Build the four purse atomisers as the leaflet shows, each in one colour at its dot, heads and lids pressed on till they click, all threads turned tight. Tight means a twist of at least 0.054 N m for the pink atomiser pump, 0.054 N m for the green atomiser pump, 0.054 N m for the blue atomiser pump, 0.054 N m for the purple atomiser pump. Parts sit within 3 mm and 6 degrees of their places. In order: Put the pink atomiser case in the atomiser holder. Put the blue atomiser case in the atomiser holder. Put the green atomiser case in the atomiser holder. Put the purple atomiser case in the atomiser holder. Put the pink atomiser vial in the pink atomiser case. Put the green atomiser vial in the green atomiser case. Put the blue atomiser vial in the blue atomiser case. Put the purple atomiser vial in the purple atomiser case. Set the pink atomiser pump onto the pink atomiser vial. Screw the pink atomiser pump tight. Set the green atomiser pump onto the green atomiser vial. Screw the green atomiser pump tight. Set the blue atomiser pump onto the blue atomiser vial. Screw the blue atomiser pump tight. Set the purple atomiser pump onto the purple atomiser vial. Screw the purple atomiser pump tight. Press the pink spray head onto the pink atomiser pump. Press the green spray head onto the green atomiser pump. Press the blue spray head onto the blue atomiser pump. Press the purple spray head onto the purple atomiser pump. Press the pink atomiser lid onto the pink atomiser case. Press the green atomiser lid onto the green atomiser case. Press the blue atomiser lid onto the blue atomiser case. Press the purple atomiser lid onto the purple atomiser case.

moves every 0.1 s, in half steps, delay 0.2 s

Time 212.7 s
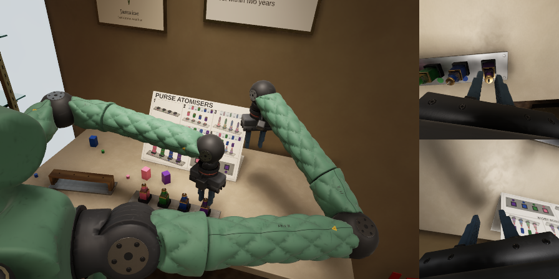C533 R550653479500600500401500484040e597643372 L507678430500600500593500462025e384613459

L497498496500400500500
L497498496500400500500e511496496
L499496497502406501500
L498496499502442501500
hold
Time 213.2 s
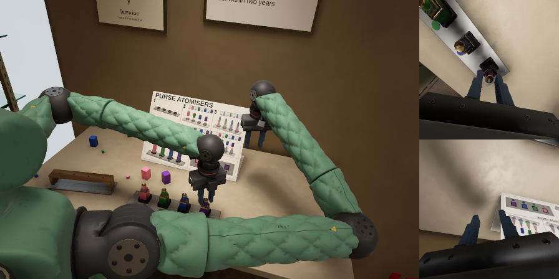C533 R550653479500600500401500484040e597643372 L507678430500600500579500562025e384607458

hold
hold
L497498496500522500483
L497498496500548500500
L499498497500572500500
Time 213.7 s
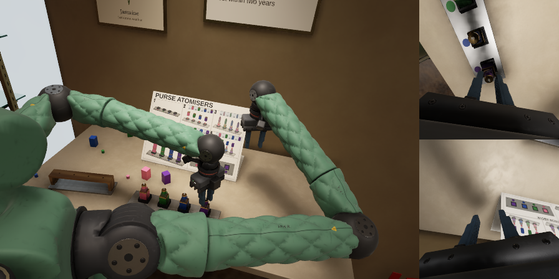C533 R550653479500600500401500484040e597643372 L506678430499600500577500563025e384607458

L498498499500588500500
L499498497499596497500
L499498497499598497500
L499498497500602500500
L499498497500600500500
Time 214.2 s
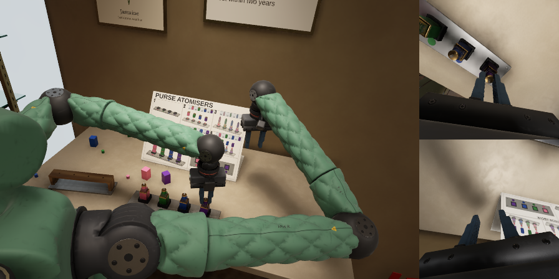C533 R550653479500600500401500484040e597643372 L506678430500600500600500496016e384611459

L499498497501598498500e508532502
L499498497501600498500
L499498497500602500500
L499498497500600500500
L499498497500598500500
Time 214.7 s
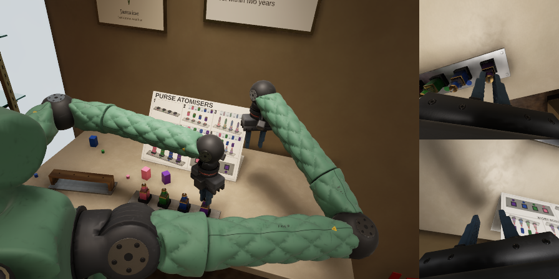C533 R550653479500600500401500484040e597643372 L506678430500600500546500411016e384616459

L499498497498598499500
L499498497498598499500
L499498497500600500500
L499498497501598498500
L499498497498600499500
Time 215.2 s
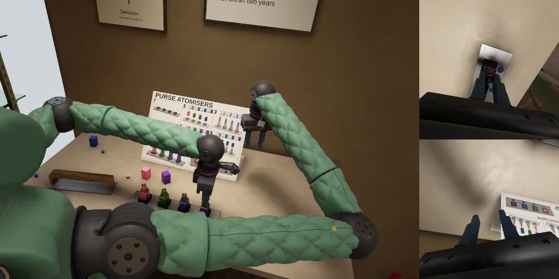C533 R550653479500600500401500484040e597643372 L507678430499600500455500410016e384618459

L497498496498600499500
L497498496500600500500e507522499
L499496497500602500500
L499496497500598500500
L499498497500586500500
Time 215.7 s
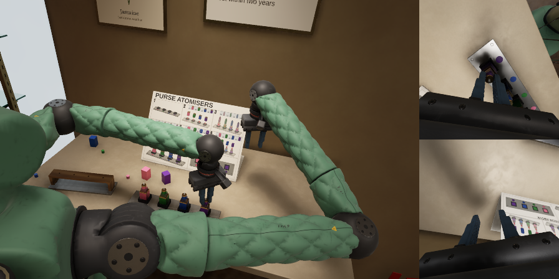C533 R550653479500600500401500484040e597643372 L507678430500600500401500485016e384621460

L497498496500574500500
L497498496500556500500
L499496497500546500500
L499496497498540499500
L499496497498538499500
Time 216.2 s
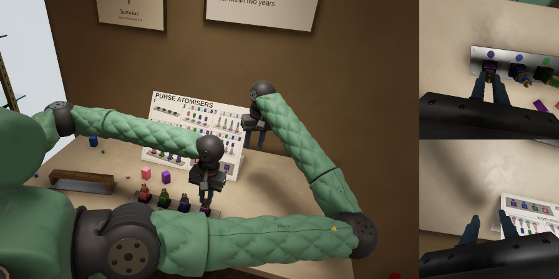C533 R550653479500600500401500484040e597643372 L506678430500600500410500544016e384622460

L499496497500528500500
L499496497500518500500
L499496497500494500500
hold
hold
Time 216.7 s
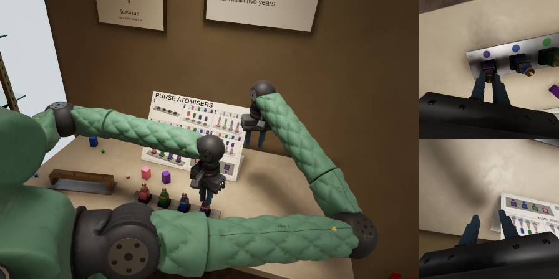C533 R550653479500600500401500484040e597643372 L507678430499600500422500562016e384622460

L496498498
hold
L498498499500498500516
hold
hold
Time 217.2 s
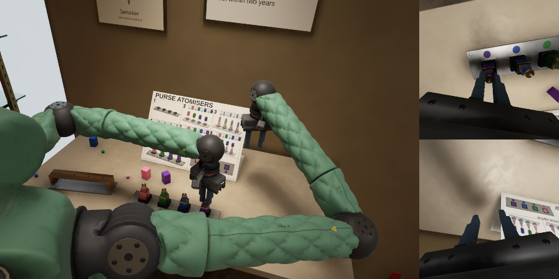C533 R550653479500600500401500484040e597643372 L506678430499600500421500561016e384622460

hold
L497488496
L497470496
L496446498
L492424503
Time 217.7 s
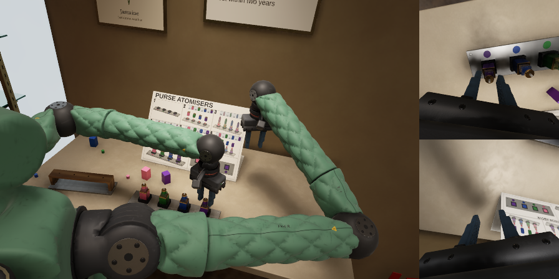C533 R550653479500600500401500484040e597643372 L506677430499600500420500561032e384621460

L473424514501496498500
L440452531501492498500
L415482545500488500500
L411500550500488500500
L412506552500486500500
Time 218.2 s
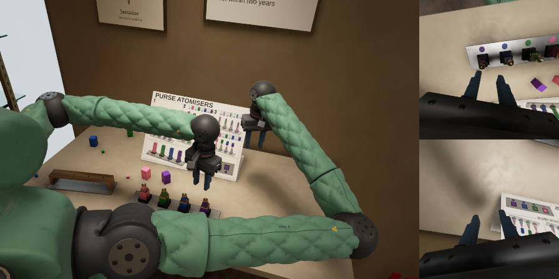C533 R550653479500600500401500484040e597643372 L495662437500600500417500556032e371614462

L414508549499486502500
L414508547499488502500
L411508550500488500500
L408508551500486500500
L407508552500486500500
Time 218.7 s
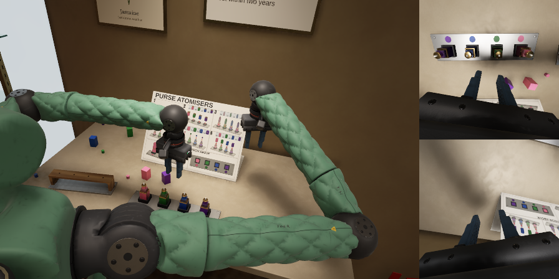C533 R550653479500600500401500484040e597643372 L471665451500600500411500545032e345616465

L411508550500486500500
L411508550500486500500
L414512549500488500500
L414520549500488500500
L420530545502488501500
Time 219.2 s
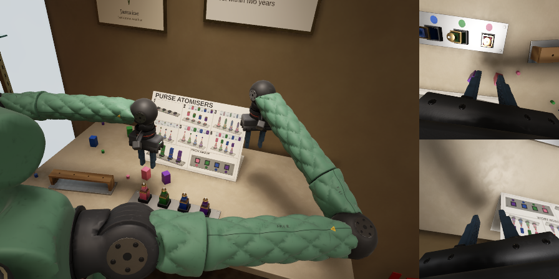C533 R550653479500600500401500484040e597643371 L446668466501600500406501533032e320620463

L433544536502490501500
L451554527499494502500
L470556516500496500500
L486548506
L493534501
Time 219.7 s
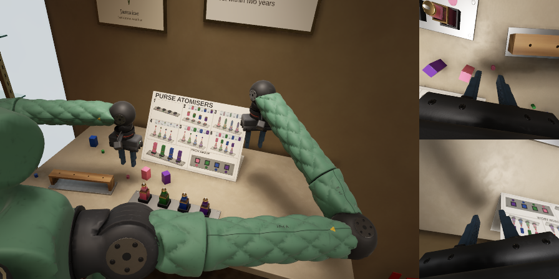C533 R550653479500600500401500484040e597644371 L430681475501600500403501526032e304628460

L496522498
L496510498
L496502498
hold
L499498497
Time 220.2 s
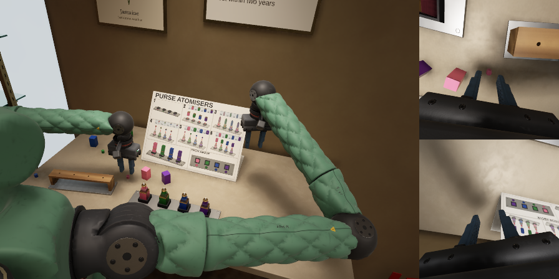C533 R550653479500600500401500484040e597644371 L429687476501600500403501525032e303631460

hold
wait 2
L499508497
L499518497
L499522497
L501522498
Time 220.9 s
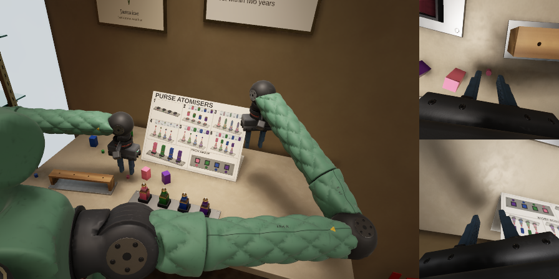C533 R550653479500600500401500484040e597643371 L429689475501600500403501525032e304632460

L501518498
L498510499
hold
hold
L499498497
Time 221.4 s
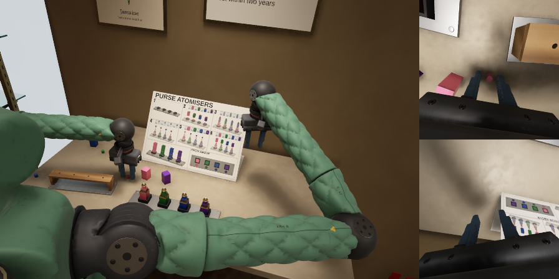C533 R550653479500600500401500484040e597644371 L430695476501600500403501525032e304635460

hold
hold
hold
L497496496499500502468
hold
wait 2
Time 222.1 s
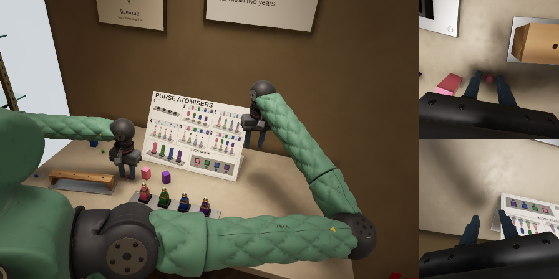C533 R550653479500600500401500484040e597643371 L430695475500600500403500525024e304635460

hold
hold
L498488499
L499472497
L504450493501496498500
L511428483501494498500
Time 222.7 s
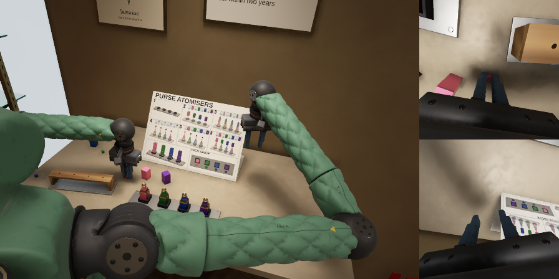C533 R550653479500600500401500484040e597643371 L430692476500600500403500525012e304633460

L520418468500490500500
L533424452499482502500
L544438437500478500500
L549454428500474500500
L551466425500472500500
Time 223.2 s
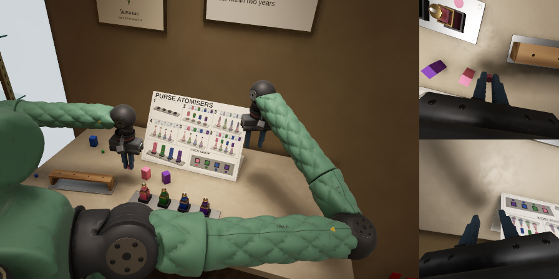C533 R550653479500600500401500484040e597644371 L436675468500600500401500515012e311623462

L547476432500476500500
L541484440498480499500
L535490448498482499500
L523496462500486500500
L515502474500490500500
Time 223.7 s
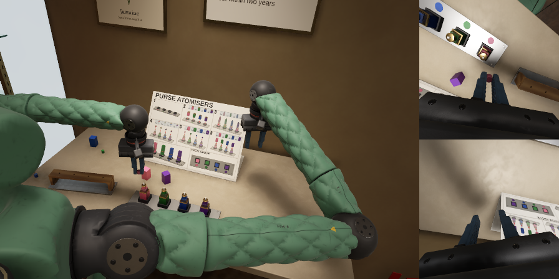C533 R550653479500600500401500484040e597643372 L450668449500600500400500490012e325619464

L508504484
L504502493
L499500497
hold
L499498497
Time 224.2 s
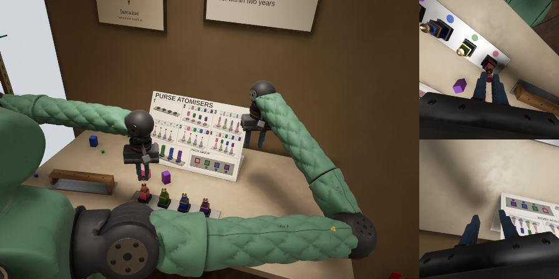C533 R550653479500600500401500484040e597643372 L452669445500600500401500486012e328619464

hold
hold
L497506496
L497514496
L496514498
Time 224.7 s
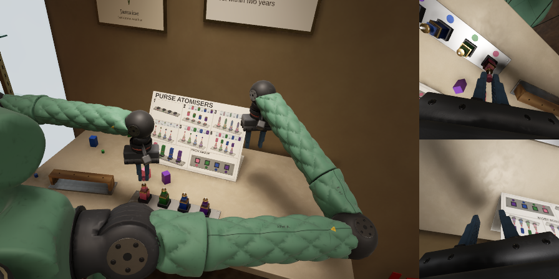C533 R550653479500600500401500484040e597643371 L452670445500600500401500486012e328619464

L496512498
L497512496
L499512497
L499512497
L498514499
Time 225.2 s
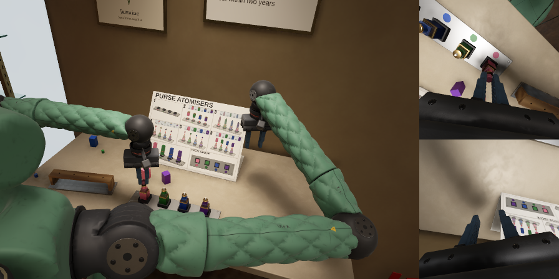C533 R550653479500600500401500484040e597643371 L452673445500600500401500486012e328621465

hold
L497506496
L497506496
hold
L498506499500498500520
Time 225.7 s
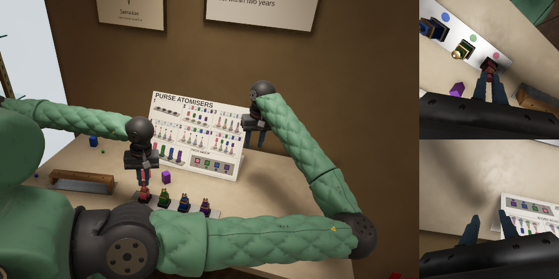C533 R550653479500600500401500484040e597643372 L452675445500600500401500486012e328622465

hold
L499504497500500500500
L499496497
L497490496
L497476496
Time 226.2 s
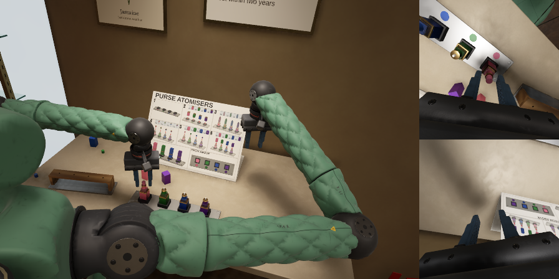C533 R550653480500600500401500484040e597643372 L452676445500600500401500485032e328622465

L496458500
L482446518
L463446540
L445464562
L432490578
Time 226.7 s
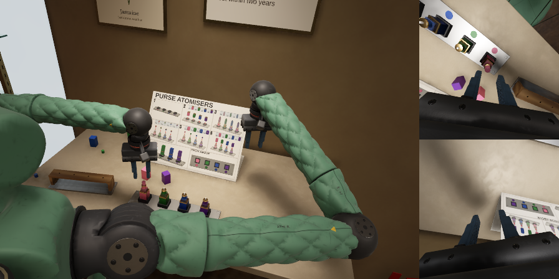C533 R550653479500600500401500484040e597643372 L447664451500600500401500485032e323617464

L428506583
L429510581
L430510579
L432510580e447508485
L432512580e452508485
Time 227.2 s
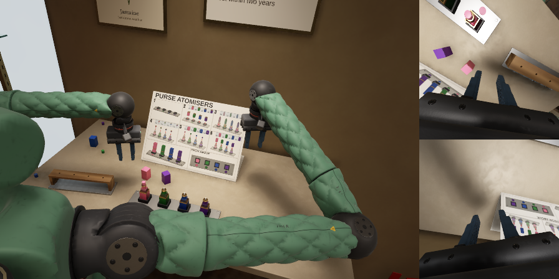C533 R550653479500600500401500484040e597643371 L429666472500600499401500485032e304620459

L432510580
L429510581
L429510581
L430512579
L432516580
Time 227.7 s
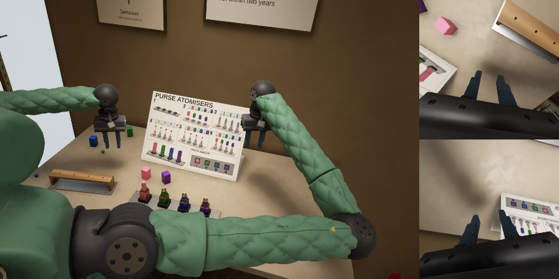C533 R550653479500600500401500484040e597644371 L410670495500600499401500485032e291622455

L437528574
L443540566
L457548546
L473550527
L488544512
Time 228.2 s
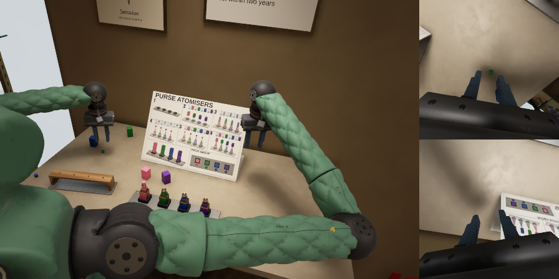C533 R550653479500600500401500484040e597644371 L394681515500600499401500485032e284628452

L495530502
L498516499
L498506499
hold
L499498497
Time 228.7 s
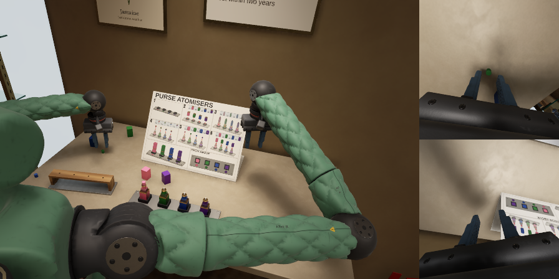C533 R550653479500600500401500484040e597644371 L393687516500600500401500485032e283632452

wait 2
L499508497
L499518497
L498524499
L498522499
L498518499
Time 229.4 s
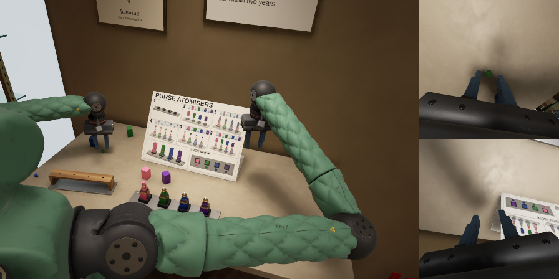C533 R550653479500600500401500484040e597644371 L393691516500600500401500485032e284634452

L498510499
L499504497
hold
hold
hold
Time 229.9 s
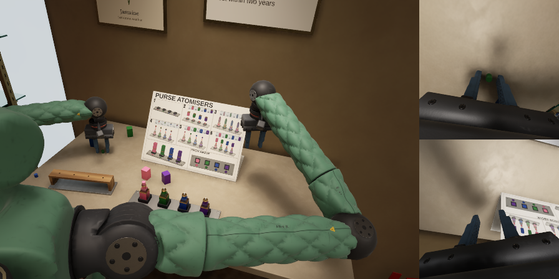C533 R550653479500600500401500484040e597644371 L393695516500600500401500485032e284636452

L498496499501500498468
hold
L499498497500500500500
hold
hold
hold
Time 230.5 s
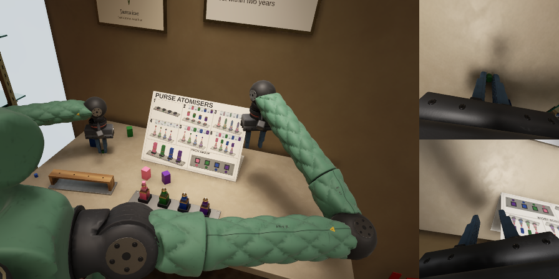C533 R550653479500600500401500484040e597644371 L393695516500600500401500485012e284636452

L497486496
L499466497
L507442490
L520420477
L536420460
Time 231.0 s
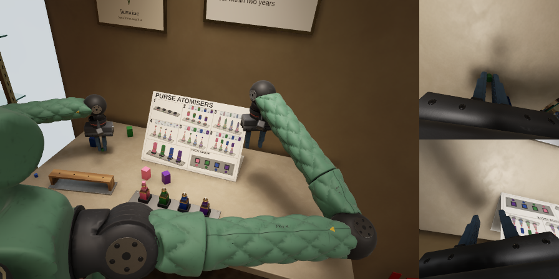C533 R550653479500600500401500484040e597644371 L394688515500600500401500485012e284633452

L552438443
L567456433e540474518
L572476426e550484520
Re500490504 L575482421e553496519
L574486423
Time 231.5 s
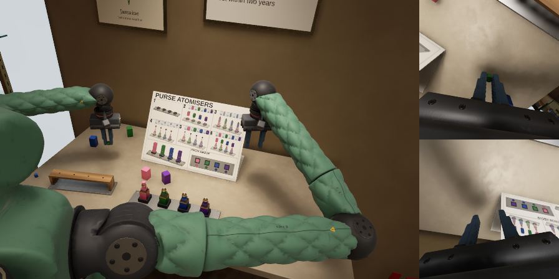C533 R550653479500600500401500484040e597644372 L409674500500600500401500485012e291624455

L574484423
L573494420
L576488422
L576486424
L575486421
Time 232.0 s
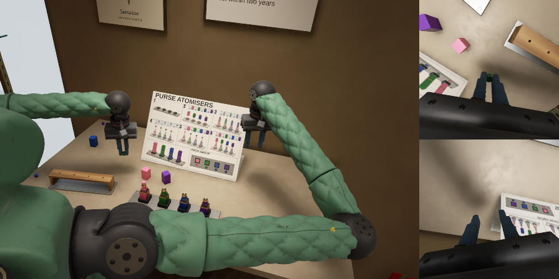C533 R550653479500600500401500484040e597644371 L430671479500600500401500485012e306622460

L572488422
L575488421
L574486423
L573486424
L572490426
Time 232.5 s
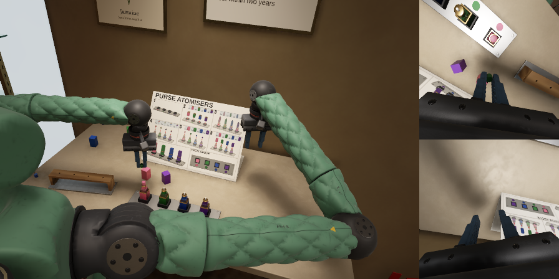C533 R550653479500600500401500484040e597643372 L451668459500600500401500485012e326620464

L560494436
L551496442
L540502455
L526506470
L516508481
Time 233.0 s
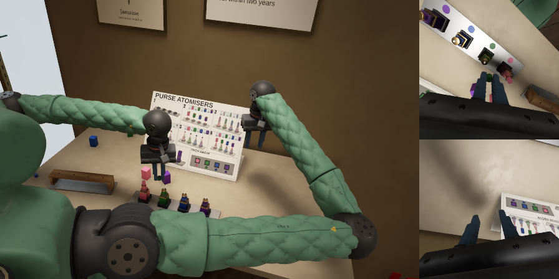C533 R550653479500600500401500484040e597643372 L469668442500600500401500485012e344618465

L504506491
hold
L499498497
hold
hold
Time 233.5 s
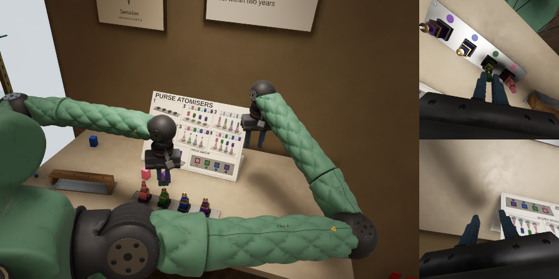C533 R550653479500600500401500484040e597643372 L470669440500600500401500485012e347619465

hold
L496504498
L496512498
L498514499
L498512499
L498512499
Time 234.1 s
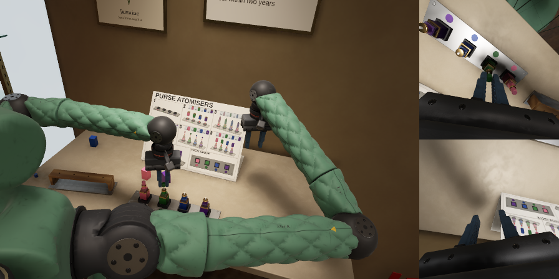C533 R550653479500600500401500484040e597643372 L470671440500600500401500485012e347621466

L496510498
L496512498
L498514499
L498512499
hold
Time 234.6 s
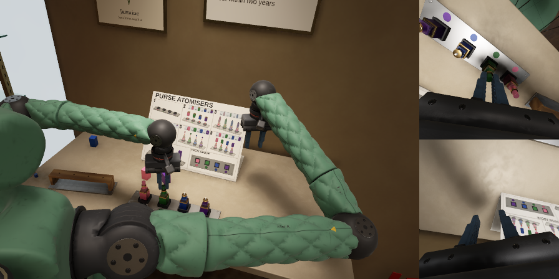C533 R550653479500600500401500484040e597643372 L470674440500600500401500485012e346622466

hold
L497504496502500501520
hold
L499500497500500500500
L498490499
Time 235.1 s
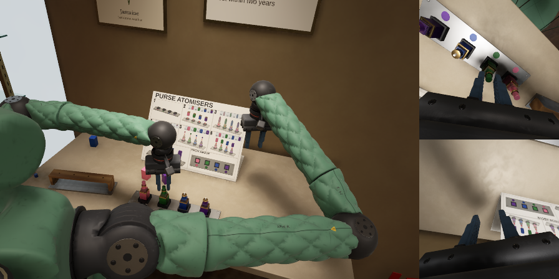C533 R550653479500600500401500484040e597643372 L470676440500600500401500485032e347622466

L497474496
L492458498
L466448506
L436446513
L411462518
